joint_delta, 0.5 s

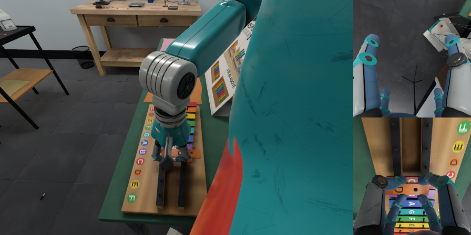R joints 31 57 -79 126 41 -76 98, 234 -252 83, 0 -1 -100, 95 -30 0, 31, tips 0 -22 122, 22 0 122, 0 22 122, -22 0 122. L joints 85 58 -52 88 -83 112 -40, 485 271 508, 0 -1 -100, 0 -100 1, 126, tips 0 73 123, 73 0 123, 0 -73 123, -73 0 123. Torso joints 646. Base. Head -60 45. Camera 117 -70 423, 35 -61 -71, -87 -50 0

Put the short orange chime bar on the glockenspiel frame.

R516434488461493480522485t500518491i477498488m500478488r524498487 B500500500 E500500
